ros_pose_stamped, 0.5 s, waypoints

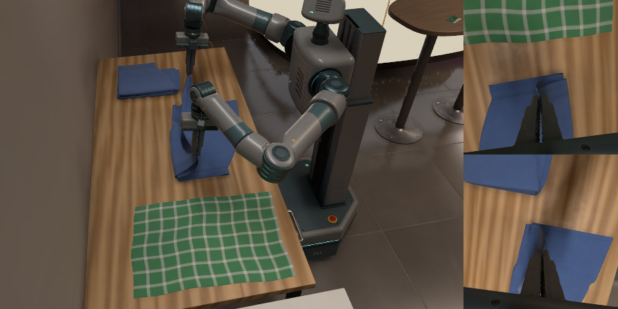R 564 -142 1012, 14 0 -99, -99 0 -14, 3. L 597 267 919, 14 -1 -99, 99 -1 14, 5. Base. Camera 703 1407 1972, -15 -71 -68, -98 20 0
right_pose: {position: {x: 0.5637, y: -0.1422, z: 1.0121}, orientation: {x: -0.704, y: 0.707, z: -0.048, w: 0.049}}
right_gripper: {position: 0.0026}
left_pose: {position: {x: 0.5972, y: 0.2672, z: 0.9192}, orientation: {x: 0.709, y: 0.701, z: 0.047, w: 0.050}}
left_gripper: {position: 0.0052}
base: {forward: 0.0000, left: 0.0000, turn_left: 0.000}

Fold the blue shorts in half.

right_pose: {position: {x: 0.5904, y: -0.1259, z: 1.0125}, orientation: {x: -0.704, y: 0.707, z: -0.049, w: 0.051}}
right_gripper: {position: 0.0006}
left_pose: {position: {x: 0.6239, y: 0.2840, z: 0.9188}, orientation: {x: 0.709, y: 0.701, z: 0.048, w: 0.050}}
left_gripper: {position: 0.0045}
base: {forward: -0.0230, left: -0.0139, turn_left: 0.000}
